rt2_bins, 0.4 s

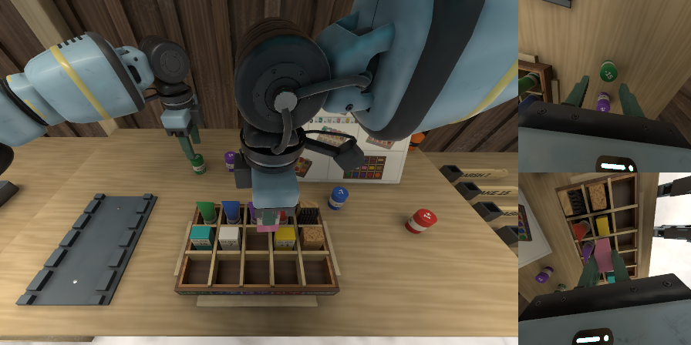R 379 -15 157, 1 0 -100, -100 -5 -1, 25. L 607 177 104, -1 0 -100, 100 0 -1, 54. Base. Head 0 47. Camera 215 0 424, 68 0 -73, 0 -100 0

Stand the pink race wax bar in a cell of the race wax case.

0 126 140 100 128 128 119 205 134 131 120 128 128 128 129 128 128 128 128 128
